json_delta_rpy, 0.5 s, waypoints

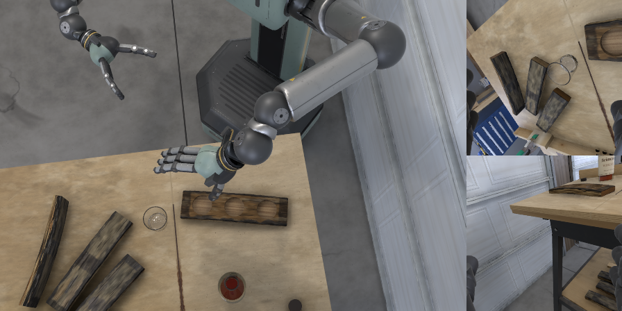R 486 -112 38, 0 100 -7, 99 -1 -11, 126, tips 0 -75 145, 23 74 147, 0 74 147, -23 74 147. L 665 257 218, 42 -45 -79, -14 83 -54, 126, tips 0 76 145, 23 -74 147, 0 -74 147, -23 -74 147. Camera 865 558 1376, -25 -21 -95, -61 79 -1

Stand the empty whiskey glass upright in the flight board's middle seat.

{"right": {"position": {"x": 0.0, "y": 0.1, "z": -0.3}, "rotation": {"roll": 0.0, "pitch": -0.1, "yaw": 0.0}}, "left": {"position": {"x": 14.6, "y": -7.3, "z": -17.4}, "rotation": {"roll": 21.3, "pitch": -13.0, "yaw": -31.4}}}
